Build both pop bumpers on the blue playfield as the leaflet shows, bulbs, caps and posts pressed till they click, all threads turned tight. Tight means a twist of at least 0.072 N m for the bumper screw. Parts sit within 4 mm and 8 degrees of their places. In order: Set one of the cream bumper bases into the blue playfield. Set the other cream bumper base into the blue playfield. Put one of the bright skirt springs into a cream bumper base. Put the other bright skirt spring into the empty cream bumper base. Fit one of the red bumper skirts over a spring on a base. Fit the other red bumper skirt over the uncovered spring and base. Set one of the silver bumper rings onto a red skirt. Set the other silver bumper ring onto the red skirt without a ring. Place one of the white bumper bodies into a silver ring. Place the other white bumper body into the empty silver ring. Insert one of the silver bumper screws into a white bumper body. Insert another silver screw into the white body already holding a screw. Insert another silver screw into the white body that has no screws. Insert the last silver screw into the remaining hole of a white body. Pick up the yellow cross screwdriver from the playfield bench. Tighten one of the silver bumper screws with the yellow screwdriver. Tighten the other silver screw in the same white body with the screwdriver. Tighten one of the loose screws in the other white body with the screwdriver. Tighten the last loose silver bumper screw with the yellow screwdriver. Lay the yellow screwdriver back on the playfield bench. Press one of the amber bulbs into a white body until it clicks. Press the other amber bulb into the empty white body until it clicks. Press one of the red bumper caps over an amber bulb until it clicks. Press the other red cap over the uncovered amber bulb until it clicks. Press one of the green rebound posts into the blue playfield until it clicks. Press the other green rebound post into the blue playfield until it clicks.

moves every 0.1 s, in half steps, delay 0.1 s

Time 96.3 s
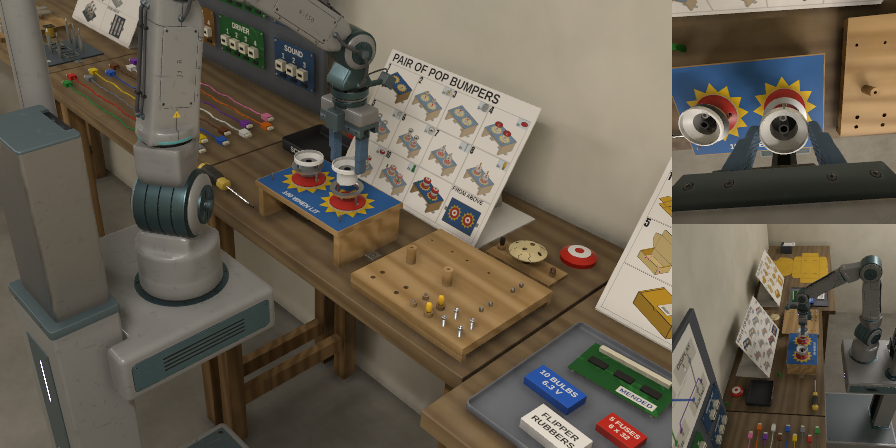C532 R508672579501600500566499425058e443568539

hold
R501502498
R501506498
R503508500497500497500
R503510500
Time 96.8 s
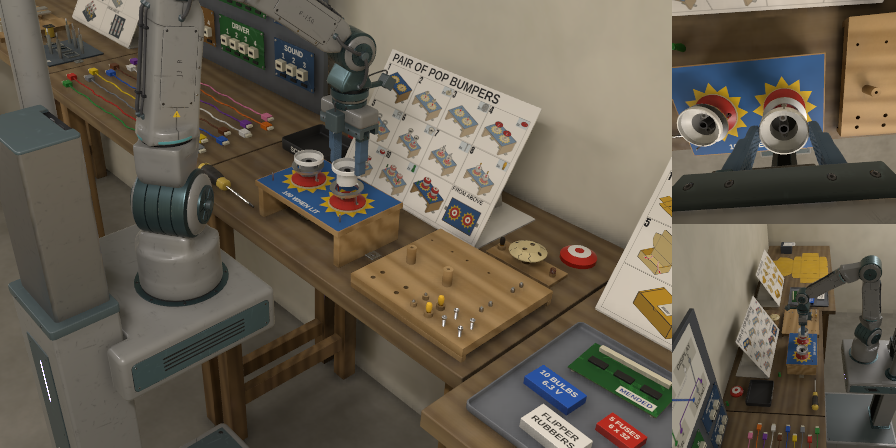C532 R508672579501600500566499425058e443568539

R503510500
R501510498
R500512500
R500512500
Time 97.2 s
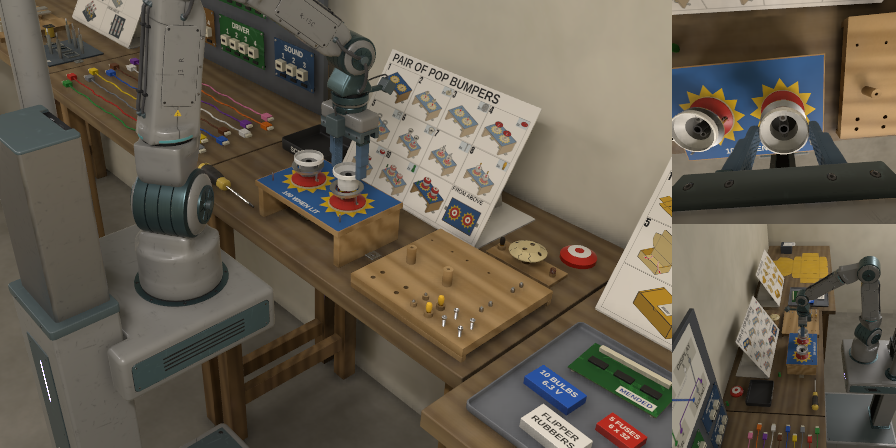C532 R508675579502600499566498425058e443568541

R500512500
R500510500
R500510500
R500510500
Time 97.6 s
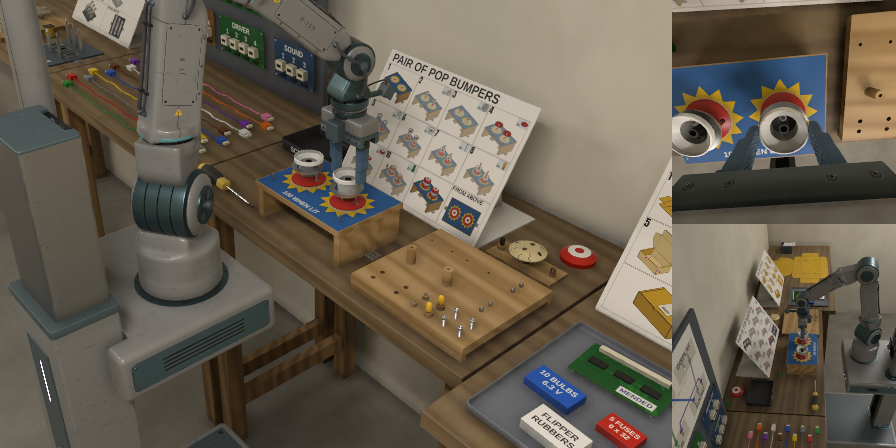C532 R508677579502600499566498425058e444569543

R500512500
R500510500
hold
hold
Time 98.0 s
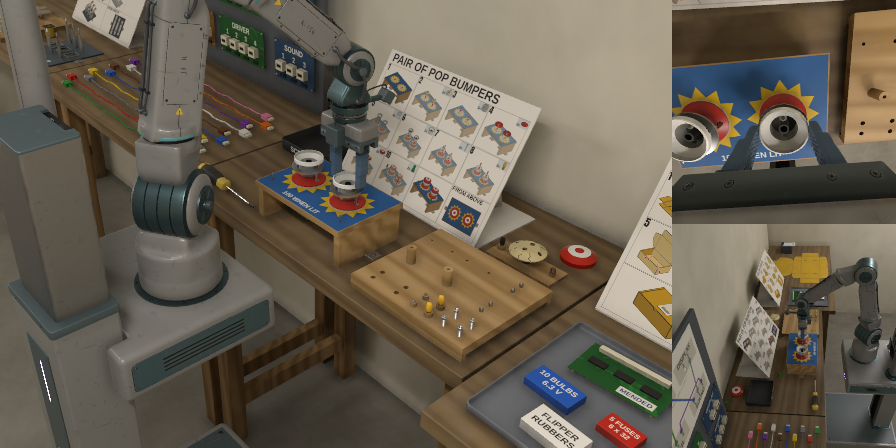C532 R508679579502600499566498425058e445569545

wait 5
R500500500500500500514
hold
hold
hold
hold
R501490498
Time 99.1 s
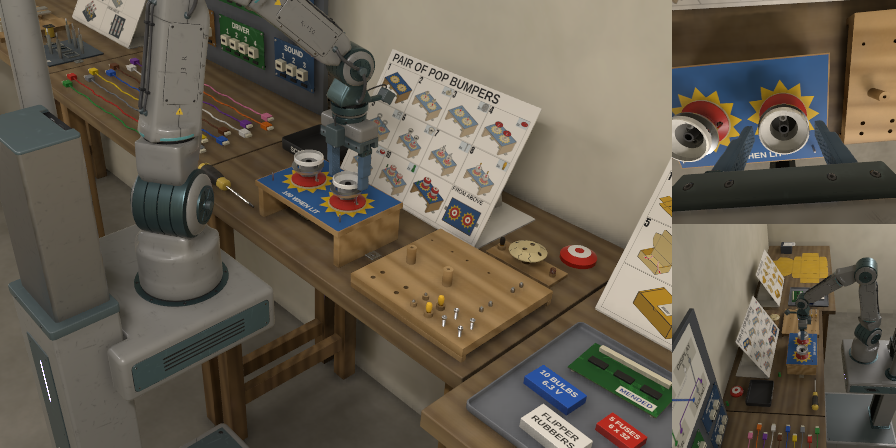C532 R508679579502600499566498425072e445569545

R503476497
R511476483
R524486462
R536496442
